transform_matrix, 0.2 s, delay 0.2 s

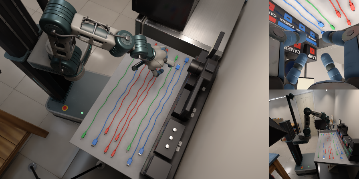R 604 35 196, 42 34 -84, 2 92 38, 49, tips 0 -34 157, 34 0 157, 0 34 157, -34 0 157. Base. Camera 588 -470 1035, -9 37 -93, 96 27 2
matrix: -0.907 0.017 0.421 0.604 0.175 0.924 0.339 0.035 -0.383 0.381 -0.841 0.196; gripper: 0.049; thumb: 0.000 -0.034 0.157; index: 0.034 0.000 0.157; middle: 0.000 0.034 0.157; ring: -0.034 0.000 0.157
base: 0.000 0.000 0.000

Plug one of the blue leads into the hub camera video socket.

matrix: -0.920 -0.253 0.300 0.644 -0.100 0.890 0.446 0.077 -0.379 0.380 -0.843 0.149; index: 0.033 0.000 0.157; middle: 0.000 0.033 0.157; ring: -0.033 0.000 0.157
